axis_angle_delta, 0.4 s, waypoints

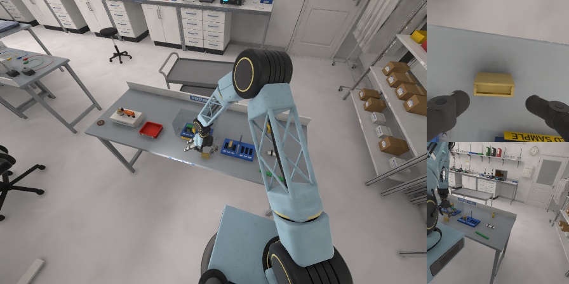R 536 462 78, -1 2 -100, -10 99 2, 65, tips 0 -45 171, 30 125 157, 0 43 172, -30 125 157. Base. Camera 10 227 963, 56 18 -81, 31 -95 0

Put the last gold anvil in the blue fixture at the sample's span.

position: -0.1 -0.4 -4.4; rotation: 0.65 0.08 -0.76 0.8; gripper: 6.5; thumb: 0.0 0.0 0.0; index: 0.0 -0.1 0.0; middle: 0.0 0.0 0.0; ring: 0.0 0.0 0.0
